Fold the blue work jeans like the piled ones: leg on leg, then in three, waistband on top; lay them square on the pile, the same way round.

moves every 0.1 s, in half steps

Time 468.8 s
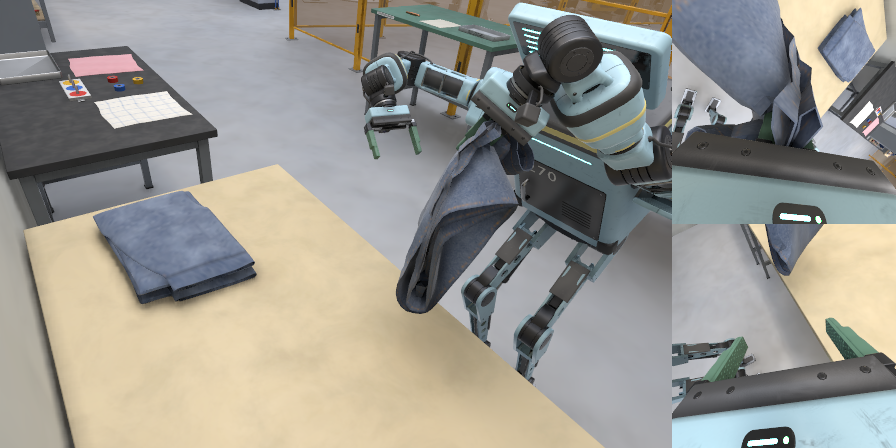C536 R549631509526562426405500467110e567606618 L563584420459588523423453543015e644583427

hold
hold
hold
hold
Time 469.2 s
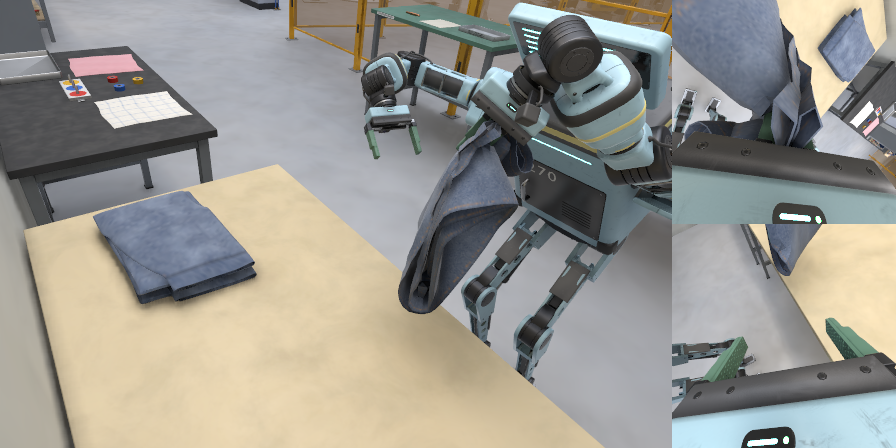C536 R549631509526562426405500467110e567606618 L563584420459588523423453543015e644583427

hold
hold
hold
hold
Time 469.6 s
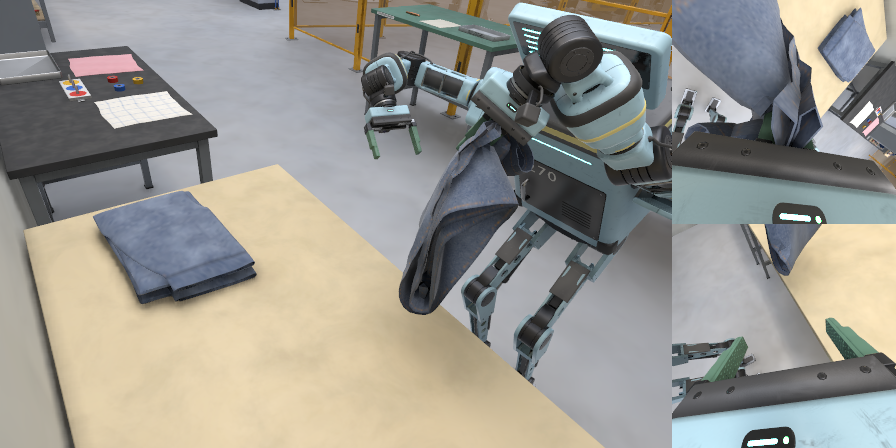C536 R549631509526562426405500467110e567606618 L563584420459588523423453543015e644583427

hold
hold
hold
hold
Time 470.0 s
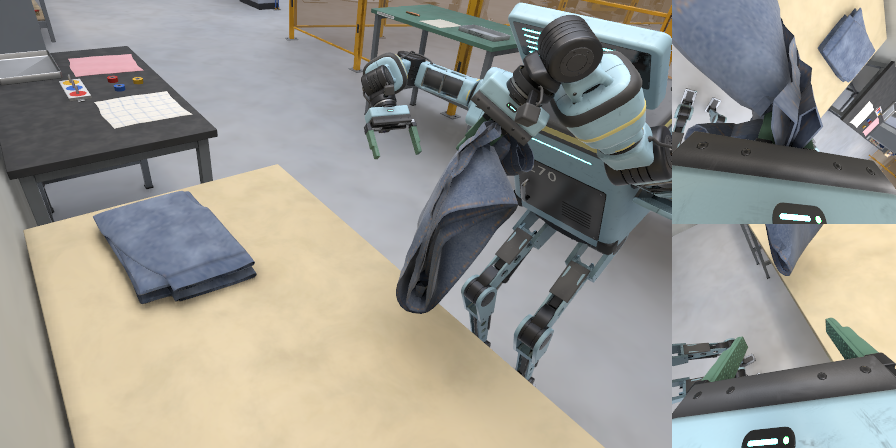C536 R549631509526562426405500467110e567606618 L563584420459588523423453543015e644583427

hold
hold
hold
hold
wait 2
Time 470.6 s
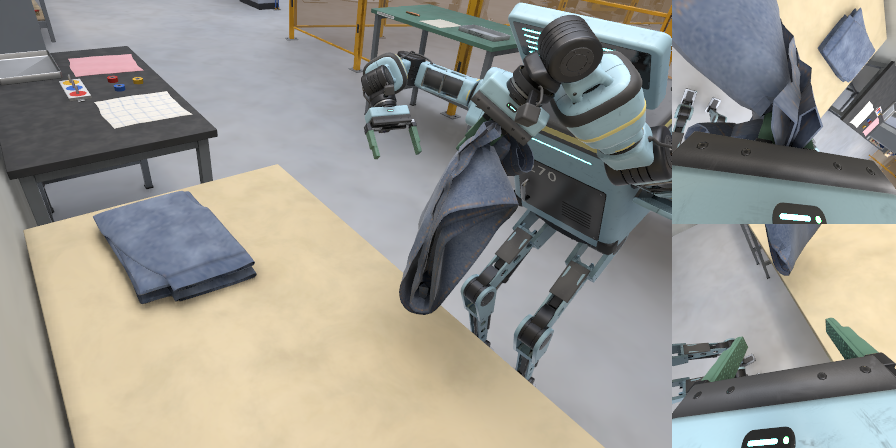C536 R549631509526562426405500467110e567606618 L563584420459588523423453543015e644583427

hold
hold
B502499499
B506497497
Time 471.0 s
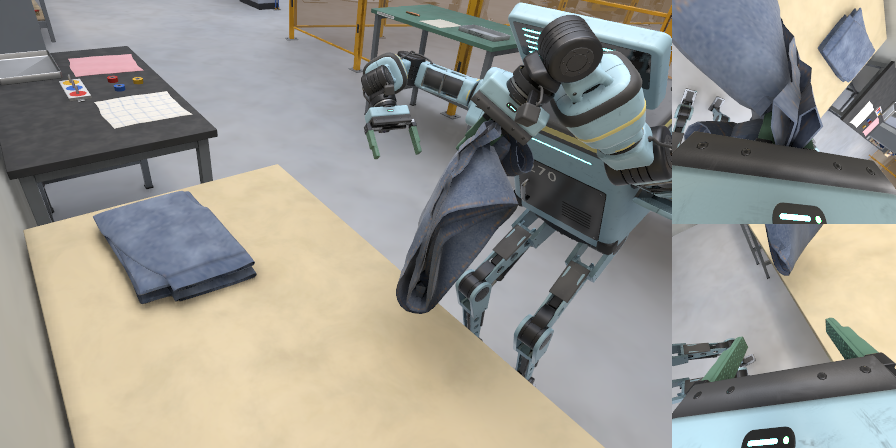C536 R549631509526562426405500467110e567606618 L563584420459588523423453543015e644583427

B512493494
B519489491
B526486487
B532482483
